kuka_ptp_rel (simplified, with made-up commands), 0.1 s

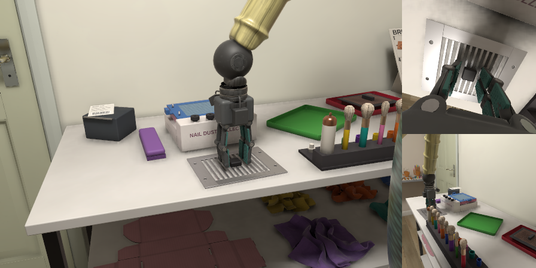R joints 136 -1 37 118 -48 -33 85, 567 73 30, 0 0 -100, -23 -97 0, 43. Torso joints 532. Base. Camera -53 512 387, 81 -46 -37, -50 -86 -4

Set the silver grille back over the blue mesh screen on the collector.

PTP_REL {A1 -0.16, A2 0.23, A3 0.20, A4 -0.03, A5 -0.42, A6 -0.25, A7 0.32}
